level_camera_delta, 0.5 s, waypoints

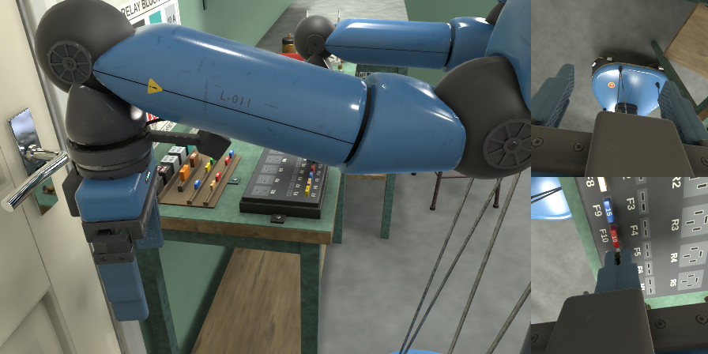R 76 427 800, 0 100 0, -98 0 21, 4. L -140 315 360, 0 100 0, -5 0 100, 94. Base. Camera 1303, -2 51 86, 100 4 0

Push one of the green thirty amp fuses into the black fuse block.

R500513500500500500496 L500500500 B500500500
